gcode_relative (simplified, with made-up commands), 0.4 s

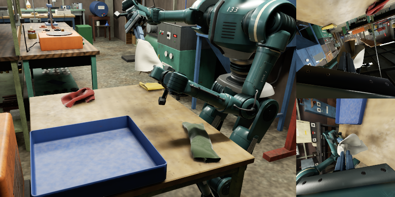R 432 -139 323, 4 76 -65, 35 -62 -70, 5. L 421 4 205, -9 -99 -14, 84 -15 52, 2. Base. Camera 873 958 518, -37 -85 -37, -92 40 2

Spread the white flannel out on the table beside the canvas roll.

T1 G91 G1 X-7.4 Y-13.1 Z-20.6 A3.0 B1.4 C-5.1 S5.2
T2 G91 G1 X-0.4 Y6.7 Z20.8 A2.5 B-16.0 C-1.9 S4.0
